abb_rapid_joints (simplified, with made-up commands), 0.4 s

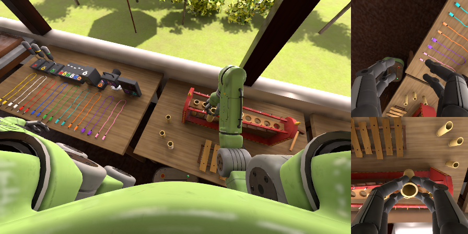R joints 2 -29 81 66 105 165 32, 437 -207 320, -1 0 -100, 32 95 0, 3, tips 20 -8 144, 18 11 145, -18 16 145, -18 -17 146. L joints 66 -7 89 36 107 162 -130, 259 600 386, 0 0 -100, 99 15 0, 64, tips 18 40 147, 18 -39 146, -18 -39 146, -18 40 146. Torso joints 817. Base. Head 0 63. Camera 94 2 924, 45 0 -89, 0 -100 0
T_ROB_R: MoveAbsJ [1.8,-29.3,80.8,66.4,104.6,165.3,31.6], v10, fine, tool0;
T_ROB_R: g_MoveTo 3.4;
T_ROB_R: Set_thumb [20.4,-7.9,143.9];
T_ROB_R: Set_index [18.4,11.4,144.8];
T_ROB_R: Set_middle [-18.4,15.8,145.2];
T_ROB_R: Set_ring [-18.4,-17.0,146.0];
T_ROB_L: MoveAbsJ [66.0,-6.7,88.5,36.0,107.3,162.2,-130.3], v10, fine, tool0;
T_ROB_L: g_MoveTo 63.9;
T_ROB_L: Set_thumb [18.4,40.5,146.6];
T_ROB_L: Set_index [18.4,-39.5,146.5];
T_ROB_L: Set_middle [-18.4,-39.5,146.5];
T_ROB_L: Set_ring [-18.4,39.6,146.5];
Set_torso [817.3];
Set_base [0.0,0.0,0.0];
Set_head [0.0,63.0];

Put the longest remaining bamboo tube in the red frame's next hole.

T_ROB_R: MoveAbsJ [13.4,-15.8,81.1,52.4,106.6,163.0,22.1], v300, fine, tool0;
T_ROB_R: g_MoveTo 0.0;
T_ROB_R: Set_thumb [18.0,8.2,134.4];
T_ROB_R: Set_index [18.4,-17.2,128.9];
T_ROB_R: Set_middle [-18.4,-13.7,129.5];
T_ROB_R: Set_ring [-18.4,15.8,129.1];
T_ROB_L: MoveAbsJ [66.2,-6.9,88.7,36.0,107.3,162.2,-130.4], v10, fine, tool0;
T_ROB_L: g_MoveTo 64.1;
T_ROB_L: Set_thumb [18.4,40.9,146.8];
T_ROB_L: Set_index [18.4,-39.5,146.9];
T_ROB_L: Set_middle [-18.4,-39.5,146.9];
T_ROB_L: Set_ring [-18.4,39.6,146.9];
